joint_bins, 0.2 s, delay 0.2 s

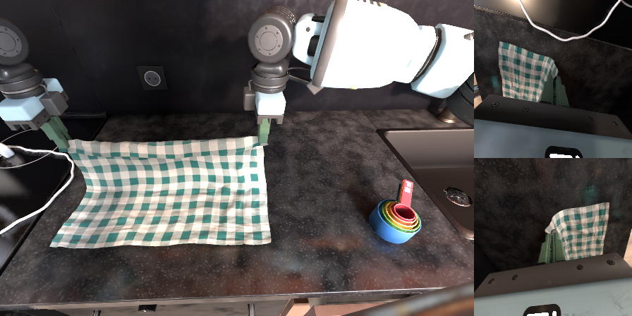R joints 123 31 -94 89 100 -92 -22, 532 -154 1071, 2 0 -100, -99 17 -2, 2. L joints 119 35 -91 67 95 -96 -68, 609 282 1068, 2 0 -100, 98 -17 1, 2. Torso joints 458. Base. Head -12 44. Camera 163 -17 1378, 70 -15 -69, -21 -98 0

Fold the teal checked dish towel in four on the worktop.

128 128 128 127 128 128 128 7 127 127 128 126 128 129 127 7 128 128 128 128 128 128
